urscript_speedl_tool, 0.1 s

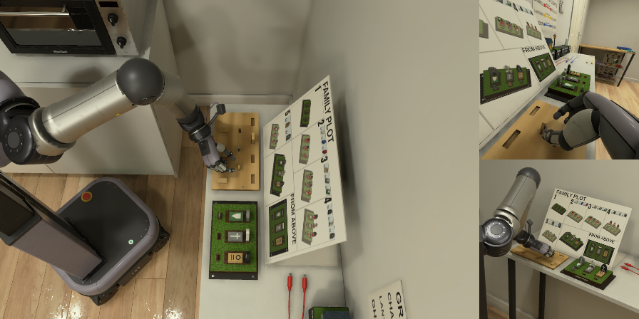R -21 1023 487, 67 74 -2, -3 0 -100, 12, tips 13 22 105, 13 56 105, 5 36 63, -8 34 56. Base. Camera 1065, 0 90 44, 100 0 0

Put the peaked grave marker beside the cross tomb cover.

speedl(in_tool([0.001, -0.001, 0.032, 0.04, 0.05, -0.02]), a=5)
rq_move(219)
set_thumb([0.000, 0.000, 0.000])
set_index([0.000, 0.000, 0.000])
set_middle([0.000, 0.000, 0.000])
set_ring([0.000, 0.000, 0.000])
set_base([0.000, 0.000, 0.00])
